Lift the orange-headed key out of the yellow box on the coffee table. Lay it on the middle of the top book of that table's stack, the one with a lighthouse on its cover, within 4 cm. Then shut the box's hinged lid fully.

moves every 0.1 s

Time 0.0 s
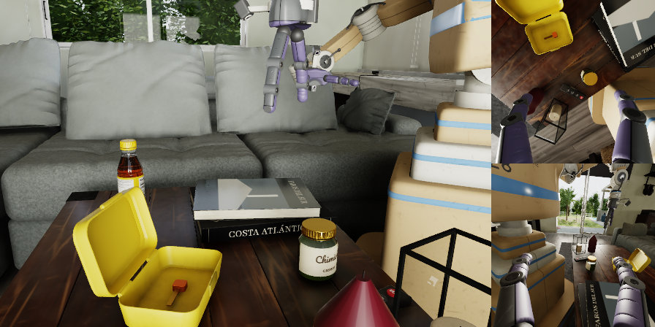C515 R555513505516507401401497484126t500426646i500574647e597469572 L517513391500600500542500591126t500575646i500426647e536410352

R499501500 L499502499t500499500i500501500
L497501498501498500500t500488500i500512500
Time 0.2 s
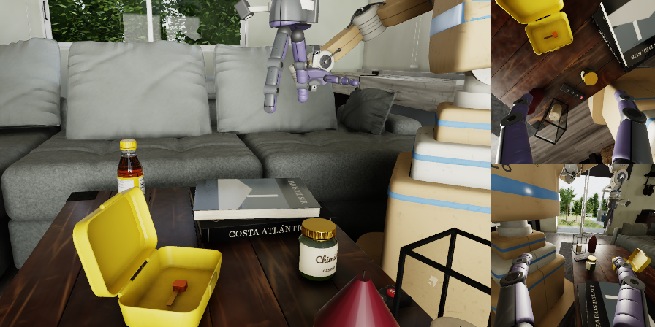C515 R555513505516507401401497484126t500426646i500574647e597469572 L517513391500600500542500591126t500574646i500427647e536410351

L494501495501495500500
L490500491502490501500t500489500i500511500
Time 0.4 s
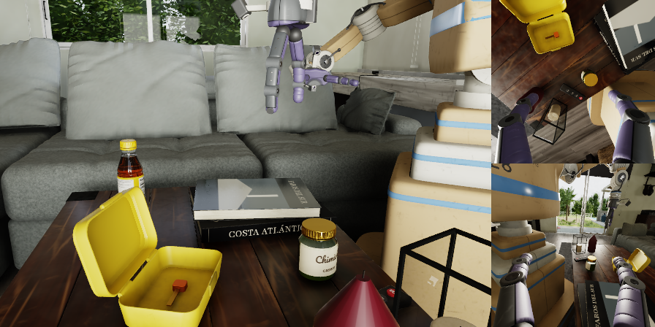C515 R555513505516507401401497484126t500426646i500574647e597469572 L516512390500600501537499593110t500564646i500437647e536411350

L486499487503484502500t500493500i500511500
L482500482504479502500t500494500i500511500
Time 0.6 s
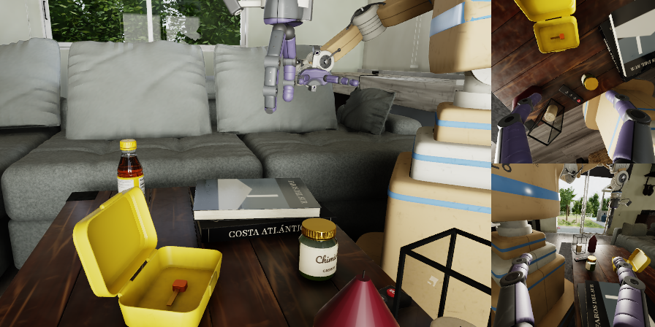C515 R555513505516507401401497484126t500426646i500574647e597469572 L513512387498600503525497597100t500559647i500442647e538412347

L480501478506475502500t500495500i500511500
L481502476507472502500t500494500i500511500
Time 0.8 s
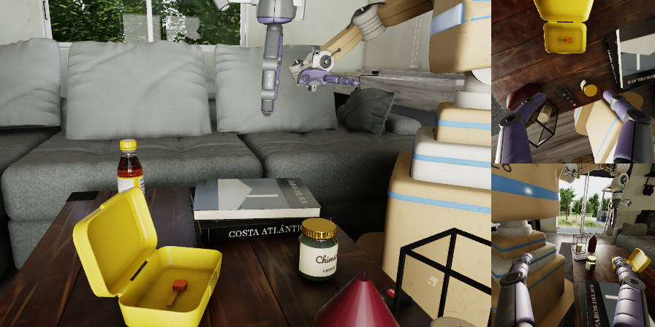C515 R555513505516507401401497484126t500426646i500574647e597469572 L510512384496600506512494599093t500557646i500448647e541415342

L482503476507471502500t500493500i500511500
L484506477507472500500t500492500i500511500
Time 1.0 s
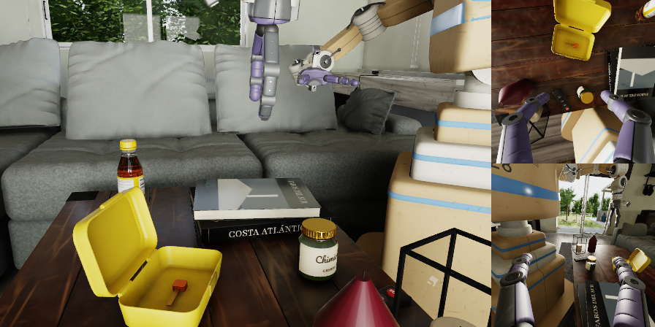C515 R555513505516507401401497484126t500426646i500574647e597469572 L506512379493599511490489599082t500553646i500454647e545420336

L485509478508473499500t500492500i500511500
L487512479509472498500t500492500i500505500
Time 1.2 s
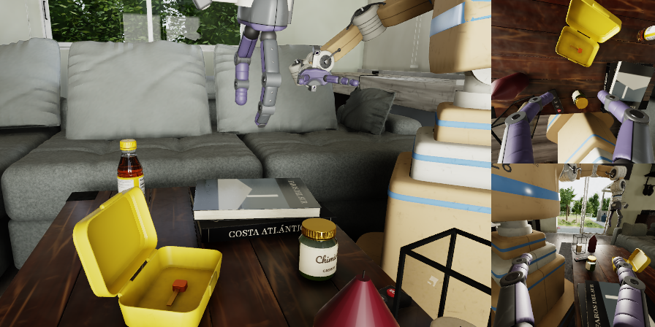C515 R555513505516507401401497484126t500426646i500574647e597469572 L503514373490598517466481592069t500547646i500462647e548425332

L488514481509473498500t500492500i500505500
L489517483509473497500t500492500i500504500
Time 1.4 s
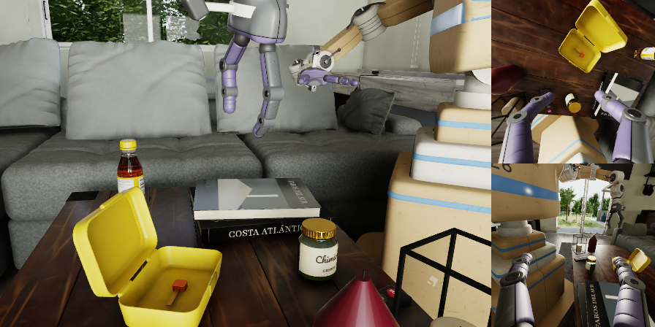C515 R555513505516507401401497484126t500426646i500574647e597469572 L500517370488597521448476582062t500542646i500463647e550429330

L490520486510473495500t500495500
L492524490511474494500t500493499i500513498
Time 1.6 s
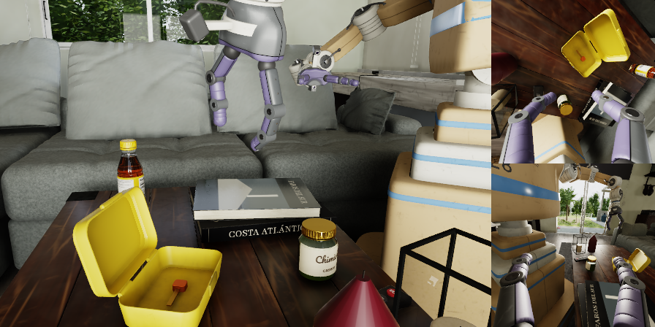C515 R555513505516507401401497484126t500426646i500574647e597469572 L499521367488596526432472568056t500538646i500466647e551431328

L492526493511474493500t500496500i500501500
L491529497510475492500t500490498i500512497
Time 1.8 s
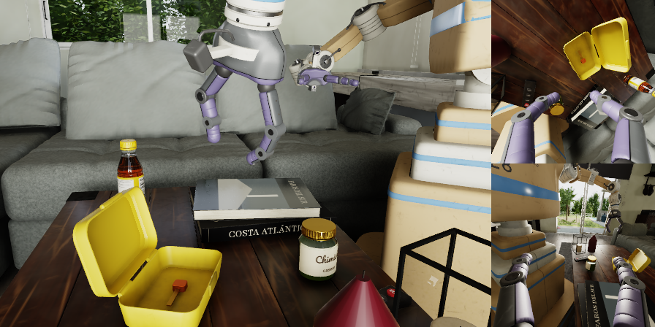C515 R555513505516507401401497484126t500426646i500574647e597469572 L498526366487594532419471552048t500535646i500471646e551435327

L490532501511475491500t500499500i500495500
L489535507511475489500t500501500
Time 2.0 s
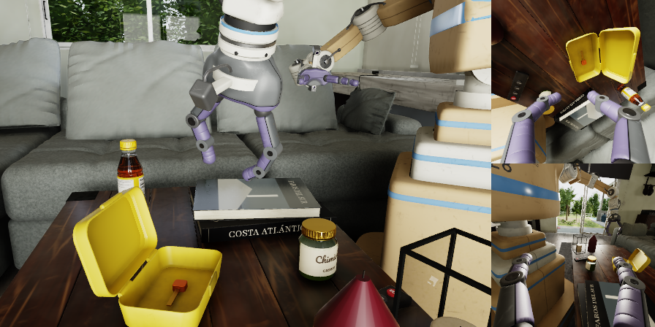C515 R555513505516507401401497484126t500426646i500574647e597469572 L496533367487592537409474534043t500532645i500472646e550441327

L487536512510476488500i500492501
L482537517508476487500
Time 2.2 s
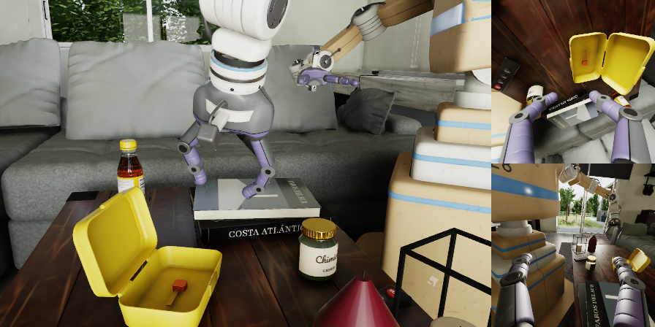C515 R555513505516507401401497484126t500426646i500574647e597469572 L494540370489590542403481515050t500534646i500467646e548450328

L476536521506477487500
L472530522503479487500
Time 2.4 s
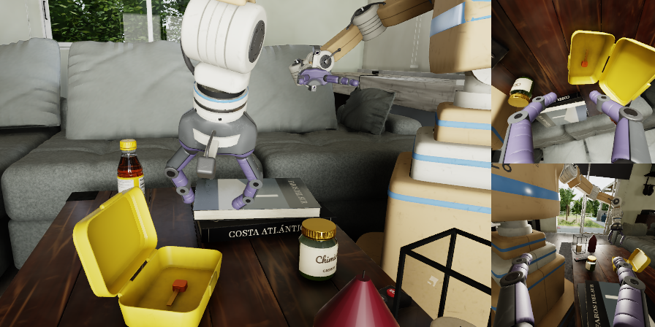C515 R555513505516507401401497484126t500426646i500574647e597469572 L490545374490589544401488502051t500534646i500466646e544463332

L469522519499482489500
L471513513497486493500
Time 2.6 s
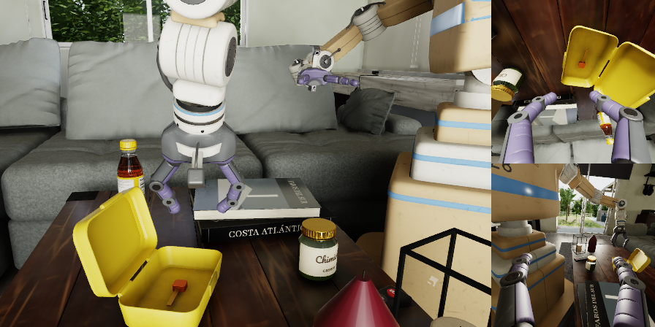C515 R555513505516507401401497484126t500426646i500574647e597469572 L483550379492590543401498486052t500534646i500466646e538471340

L477506506497492496500
L485503502498496498500
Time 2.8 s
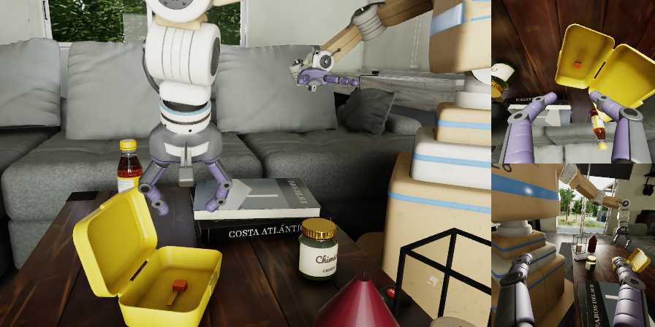C515 R555513505516507401401497484126t500426646i500574647e597469572 L480551380492591541402500481052t500534646i500466646e534472345

R499501499 L492503500
hold
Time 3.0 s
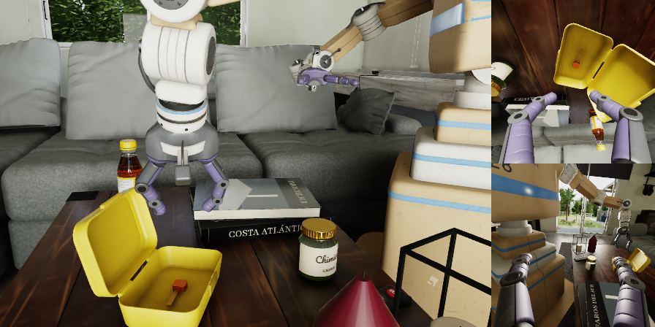C515 R555513505516507401401497484126t500426646i500574647e597469572 L479551380492591540402500481052t500534646i500466646e533473346

hold
hold
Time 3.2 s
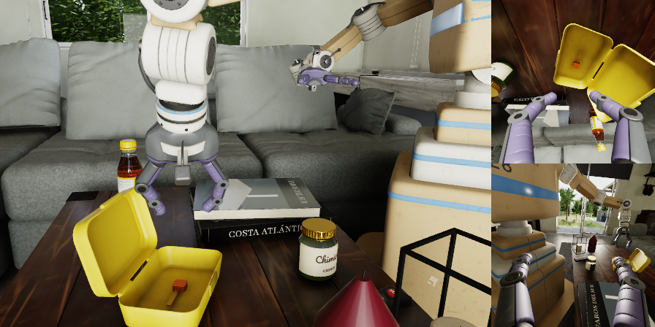C515 R555513505516507401401497484126t500426646i500574647e597469572 L479551380492591540402500481052t500534646i500466646e533473346

hold
hold
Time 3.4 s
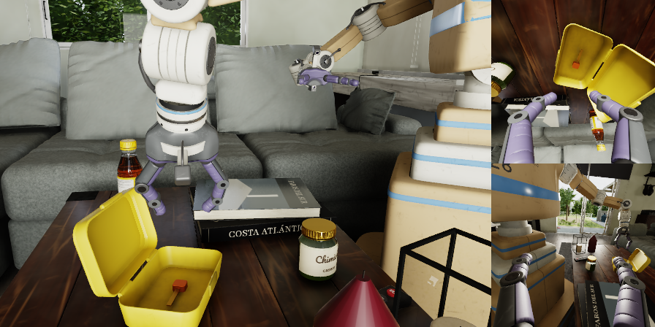C515 R555513505516507401401497484126t500426646i500574647e597469572 L479551380492591540402500481052t500534646i500466646e533473346

L496504498
hold
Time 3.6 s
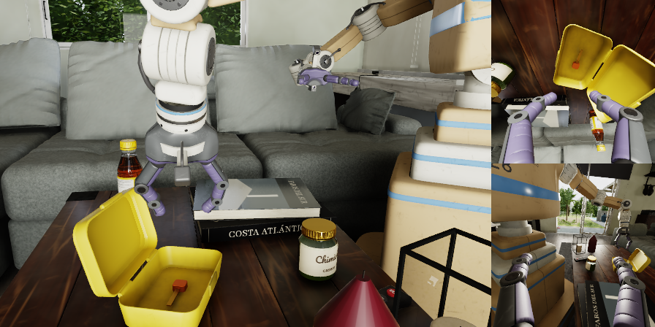C515 R555513505516507401401497484126t500426646i500574647e597469572 L479551380492591540402500481052t500534646i500466646e532473346

hold
L496503499
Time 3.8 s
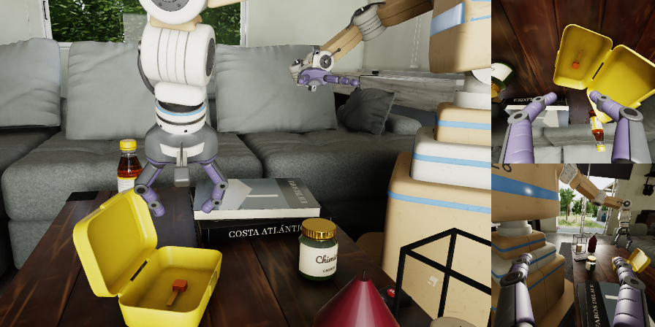C515 R555513505516507401401497484126t500426646i500574647e597469572 L479551380492591540402500481052t500534646i500466646e532473346

hold
R499502500
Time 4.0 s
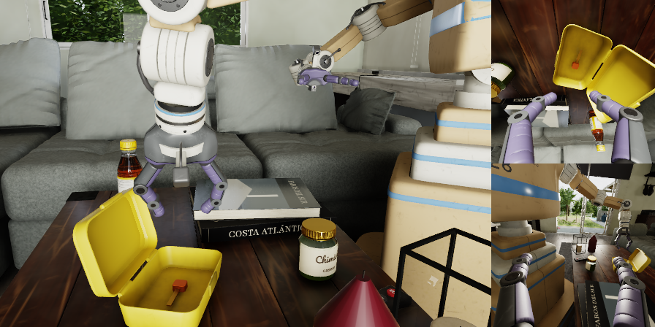C515 R555513505516507401401497484126t500426646i500574647e597469572 L479551380492591540402500481052t500534646i500466646e532473347

R499507500e504505504 L498508499e504501493
R499515499500500499500e504513506 L498516498e503508492
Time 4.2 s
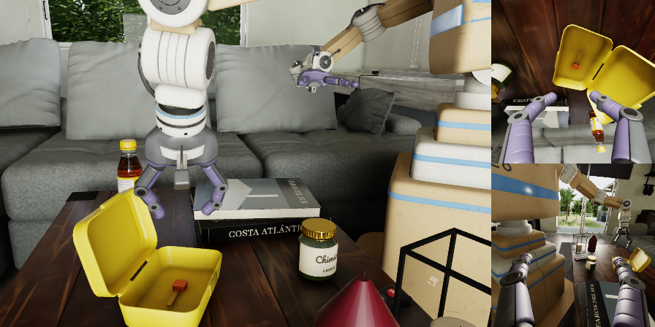C515 R555515505516507401401497484126t500426646i500574647e597470572 L479553380492591540402500481052t500534646i500466646e532473346

R499522499e503521506 L498525498e503516492
R499526500e502524506 L497528499500499499500e502519493
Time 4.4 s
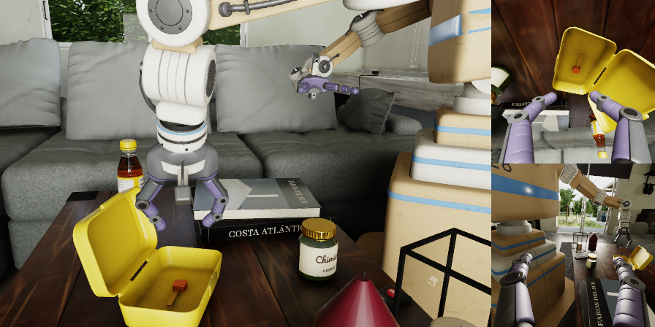C515 R555520505516507401401498484126t500426646i500574647e597474573 L479558380492591540402500481052t500534646i500466646e532477346

R499528500e502525506 L497529499e502520493
R499524500e503523508 L497525499500500500500e503518492
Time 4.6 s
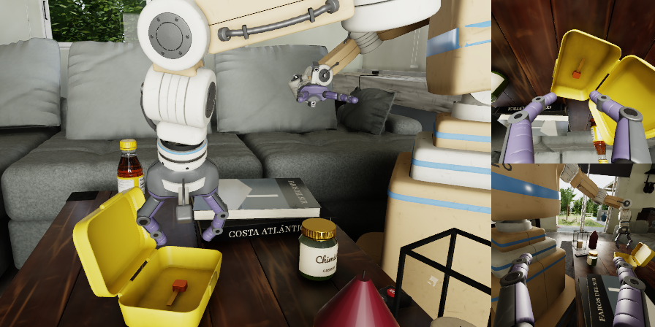C515 R555526505516507401401498484126t500426646i500574647e596479573 L479564380492591540402500480052t500534646i500466646e532482345

R499516500e504520509 L497518500e503515490
R499507500e497519498
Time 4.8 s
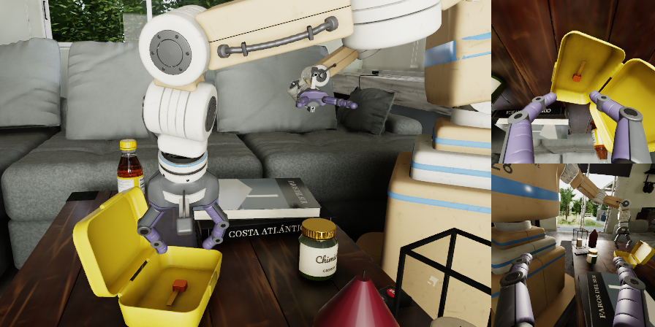C515 R555529505515507401401498485126t500426646i500574647e596484575 L479567380492591540402500480052t500534646i500466646e532486344

Re496511495
L497501499
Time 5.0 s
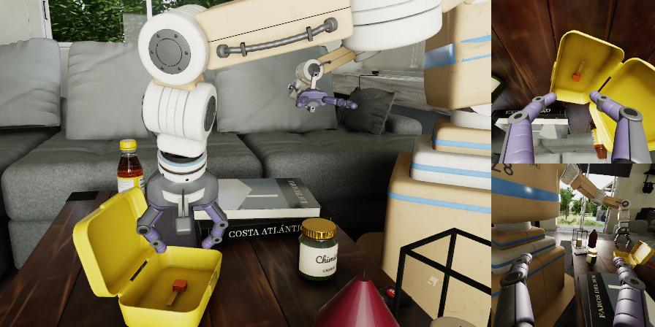C515 R555528505515506401401498485126t500426646i500574647e595487573 L479566380492591540402500480052t500534646i500466646e532486344

hold
hold
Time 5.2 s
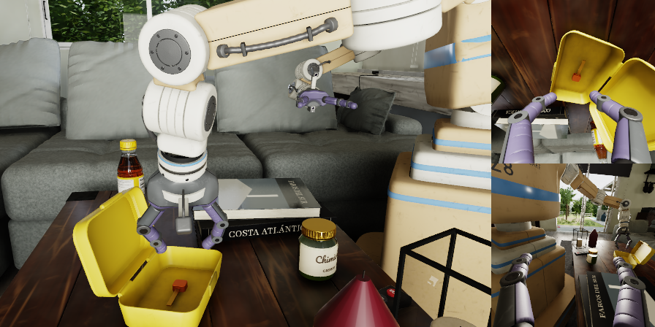C515 R555528505515507401401498485126t500426646i500574647e595487573 L479566380492591540402500480052t500534646i500466646e532486344

L496508501t500495500i500504500
L495513503i500505500
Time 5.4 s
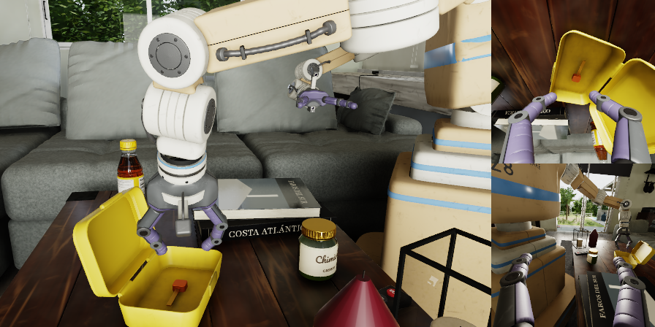C515 R555528505516507401401498484126t500426646i500574647e595487573 L478567381492591540402500480048t500532646i500467646e532487344

L493522508t500495500
L490529511t500495500i500505500
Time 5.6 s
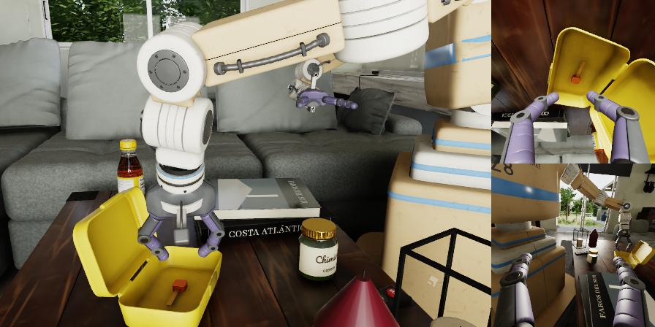C515 R555528505516507401401498484126t500426646i500574647e595487573 L478570382492591540402500480043t500530646i500470646e531489347

L489533513t500499500i500501500
L489533512t500493498i500510498
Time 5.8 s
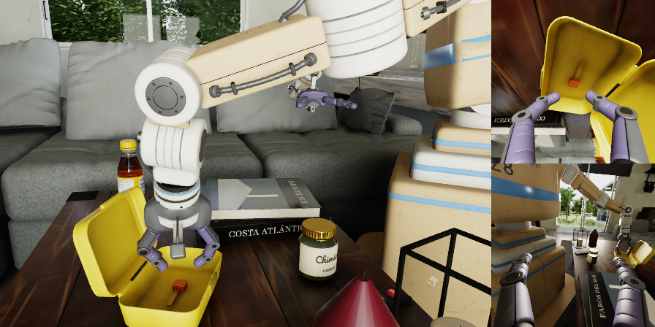C515 R555528505516507401401498484126t500426646i500574647e595487573 L476578385492591540402500481039t500528646i500472646e528492352

L491528509500500501500t500499500i500502500
L493524506t500493499i500510498
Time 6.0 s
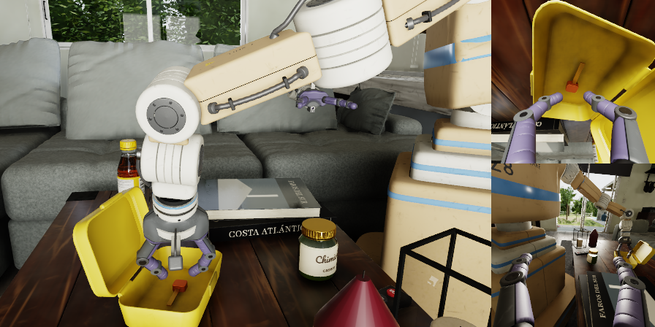C515 R555528505516507401401498484126t500426646i500574647e595487573 L475582387492591540402500481032t500524645i500476645e526495357

L495519503t500502501i500498501
L495516501
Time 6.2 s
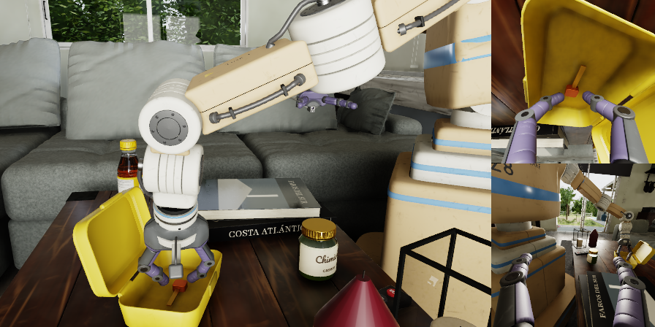C515 R555528505516507401401498484126t500426646i500574647e595487573 L474586388491591540402499481030t500524645i500477646e525496360

L495512500
L495510500
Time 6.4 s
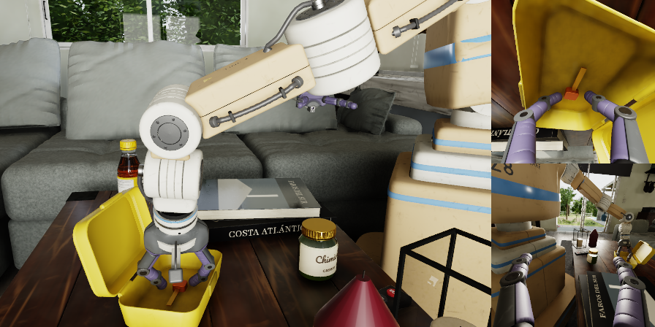C515 R555528505516507401401498484126t500426646i500574647e595487573 L474588388491591540402499481035t500526646i500475646e524497362

L496508499
hold
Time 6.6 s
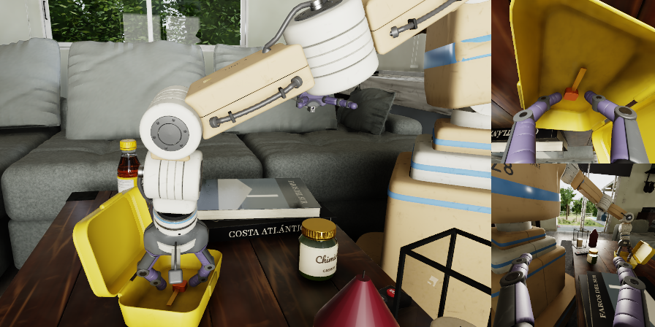C515 R555528505516507401401498484126t500426646i500574647e595487573 L474588388491591540402499480035t500526646i500475646e524497363

hold
L496506499t500495500i500504501
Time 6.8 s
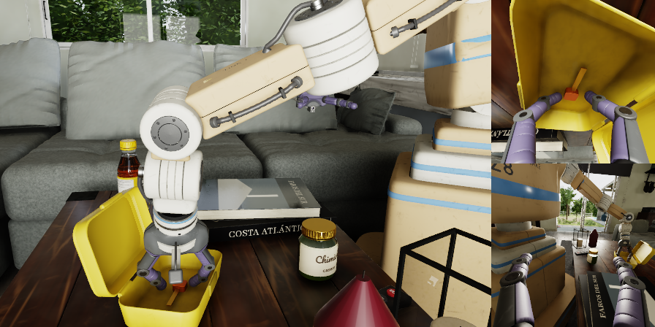C515 R555528505516507401401498484126t500426646i500574647e595487573 L474588388491591540402499480035t500526646i500475646e524497363

hold
hold
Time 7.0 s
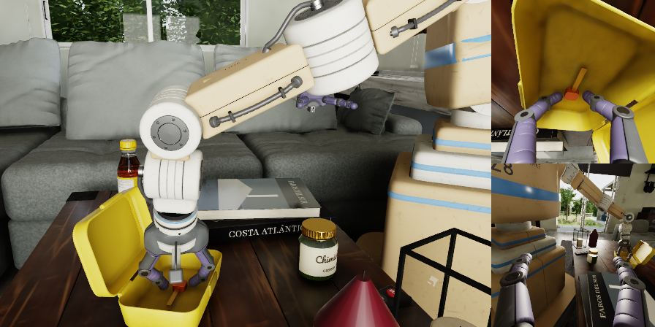C515 R555528505516507401401498484126t500426646i500574647e595487573 L474588388491591540402499480030t500522646i500476647e524497363

Lt500495500i500505500
Lt500495500i500505500
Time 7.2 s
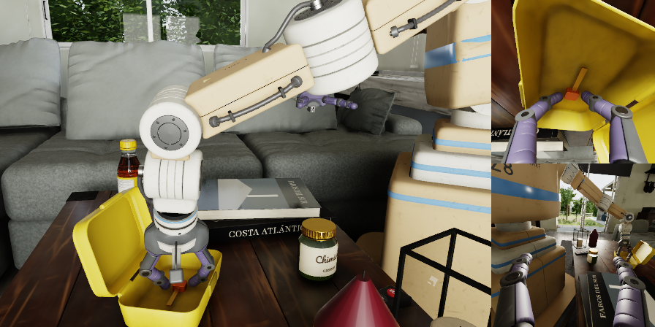C515 R555528505516507401401498484126t500426646i500574647e595487573 L474588388492591540402500480027t500520646i500477647e524497363

Li500505500
Lt500495500i500505500
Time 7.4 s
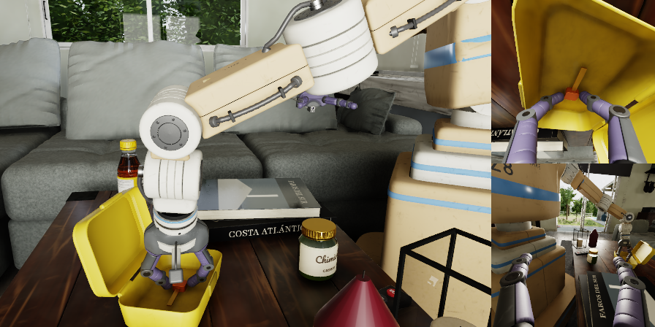C515 R555528505516507401401498484126t500426646i500574647e595487573 L474588389492591540402500480023t500517646i500478647e524497363

Lt500495500i500505500
Lt500499500i500502500
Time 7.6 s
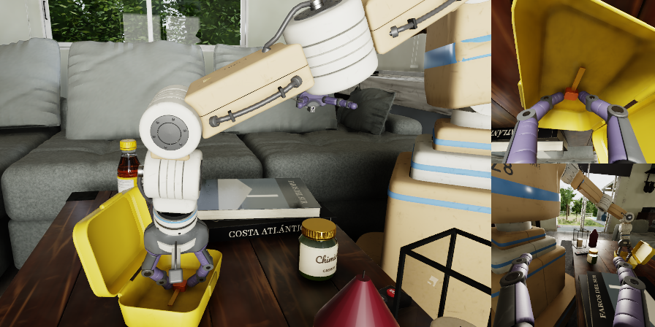C515 R555528505516507401401498484126t500426646i500574647e595487573 L474587388491591540402499480021t500516646i500478647e524497363

Lt500496498i500510497
Lt500491496i500517494
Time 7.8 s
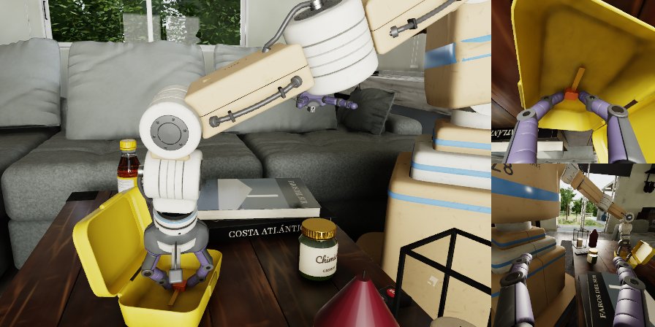C515 R555528505516507401401498484126t500426646i500574647e595487573 L474588389491591540402499481021t500516646i500478647e524497363

Lt500488494i500521492
Li500519493
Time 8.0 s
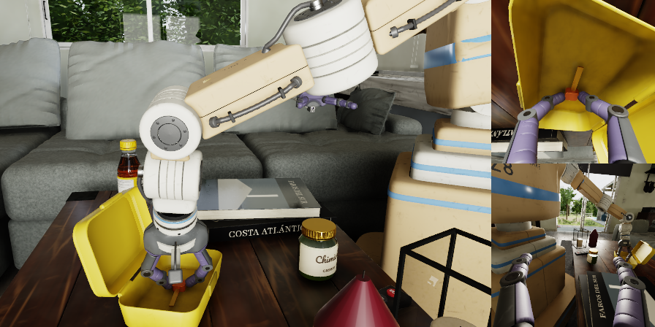C515 R555528505516507401401498484126t500426646i500574647e595487573 L474588389491591540402499481018t500515645i500480646e524497363

Lt500488495
hold
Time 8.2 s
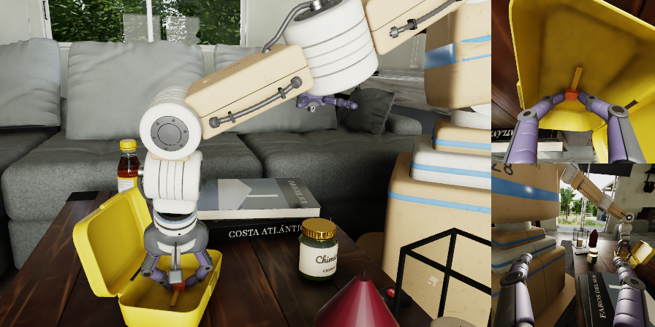C515 R555528505516507401401498484126t500426646i500574647e595487573 L474588389491591540402499480017t500515645i500481646e524497363

Lt500489496
hold
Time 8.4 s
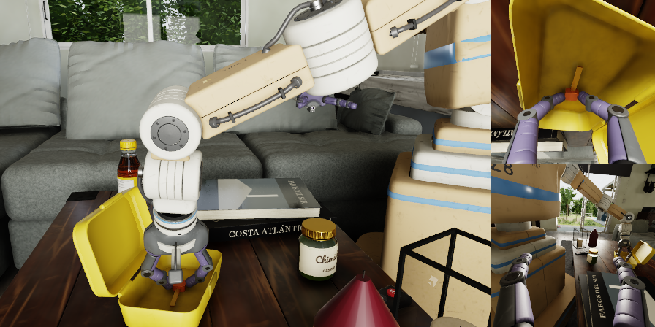C515 R555528505516507401401498484126t500426646i500574647e595487573 L474588389491591540402499480018t500515645i500481646e524497363

L497504499
L497500500
